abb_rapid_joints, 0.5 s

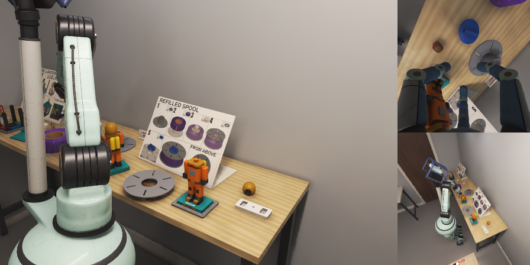R joints -71 25 108 -42 31 85, 227 501 994, 33 23 -92, 88 27 38, 58, tips 0 -37 147, 32 19 147, -32 18 147. Torso joints 285. Base. Camera -342 -753 1550, 65 65 -39, 71 -70 1
MoveAbsJ [-70.8,24.9,108.3,-41.6,31.1,84.7], vmax, fine, tool0;
g_MoveTo 58.0;
Set_thumb [0.0,-37.1,146.5];
Set_index [32.0,18.5,146.7];
Set_middle [-32.2,18.1,146.5];
Set_torso [284.5];
Set_base [0.0,0.0,0.0];

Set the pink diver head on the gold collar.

MoveAbsJ [-74.1,30.1,115.8,-63.1,23.0,106.3], vmax, fine, tool0;
g_MoveTo 58.3;
Set_index [32.3,18.6,146.8];
Set_middle [-31.7,17.5,146.4];
